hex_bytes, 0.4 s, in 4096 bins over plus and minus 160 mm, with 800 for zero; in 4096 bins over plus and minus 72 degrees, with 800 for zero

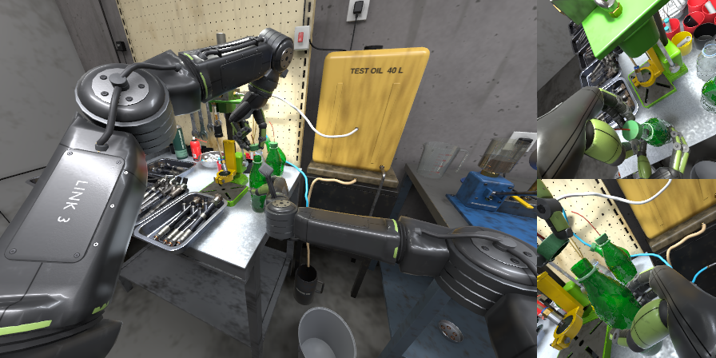R -28 291 495, -64 33 69, 71 -7 70, 49, tips 15 13 124, 20 77 125, 4 76 125, -12 72 121, -28 72 109. L -40 156 490, 19 98 -8, 92 -21 -34, 22, tips 16 -28 124, 24 -66 125, 6 -64 125, -10 -43 56, -22 -42 51. Camera 391, 0 48 88, 100 0 0

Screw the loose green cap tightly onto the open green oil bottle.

7B77EE7F7800800800A608008008008008008008008008008008008008008008008338078A77E88107B7EC5800800800800800800800800800800800800800800800
